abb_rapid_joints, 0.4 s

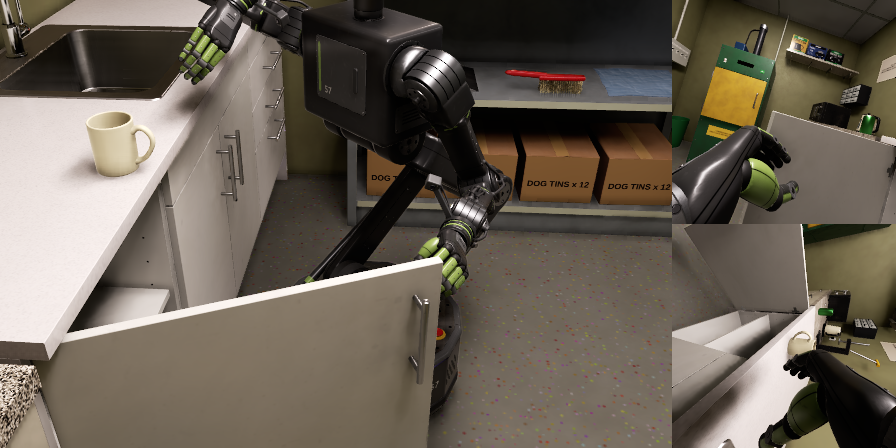R joints 123 43 -77 137 -99 95 -159, 367 -140 1013, 53 -49 -69, 58 81 -13, 92, tips 15 -7 125, 21 100 125, 4 100 126, -13 101 122, -28 100 105. L joints -30 3 45 132 43 -21 35, 342 463 793, 93 -9 -35, -27 -83 -48, 26, tips 15 -26 124, 21 -67 125, 4 -68 125, -12 -68 122, -28 -70 110. Torso joints 240. Camera 1033 1104 1499, -54 -65 -54, -77 64 -1
T_ROB_R: MoveAbsJ [122.8,43.3,-77.0,137.3,-98.7,94.6,-159.1], vmax, fine, tool0;
T_ROB_R: g_MoveTo 92.2;
T_ROB_R: Set_thumb [15.1,-6.9,124.6];
T_ROB_R: Set_index [20.8,100.3,125.3];
T_ROB_R: Set_middle [3.8,100.3,125.7];
T_ROB_R: Set_ring [-12.5,101.2,121.9];
T_ROB_R: Set_little [-28.3,99.7,104.9];
T_ROB_L: MoveAbsJ [-29.8,2.5,45.2,132.3,42.9,-20.7,35.4], vmax, fine, tool0;
T_ROB_L: g_MoveTo 26.2;
T_ROB_L: Set_thumb [15.1,-26.0,124.5];
T_ROB_L: Set_index [20.7,-66.6,124.9];
T_ROB_L: Set_middle [3.9,-67.7,124.8];
T_ROB_L: Set_ring [-12.5,-68.1,121.6];
T_ROB_L: Set_little [-27.5,-69.8,109.5];
Set_torso [239.5];

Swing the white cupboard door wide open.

T_ROB_R: MoveAbsJ [122.8,43.3,-77.0,137.4,-98.8,94.6,-159.0], vmax, fine, tool0;
T_ROB_R: g_MoveTo 92.8;
T_ROB_R: Set_thumb [15.2,-6.9,124.6];
T_ROB_R: Set_middle [3.2,100.0,125.6];
T_ROB_R: Set_little [-28.2,99.5,105.3];
T_ROB_L: MoveAbsJ [-18.7,0.6,44.4,124.3,34.3,-15.2,31.9], vmax, fine, tool0;
T_ROB_L: Set_thumb [15.2,-26.0,124.5];
T_ROB_L: Set_index [20.7,-66.5,124.8];
T_ROB_L: Set_ring [-12.4,-68.6,121.5];
T_ROB_L: Set_little [-27.8,-69.9,109.4];
Set_torso [240.4];
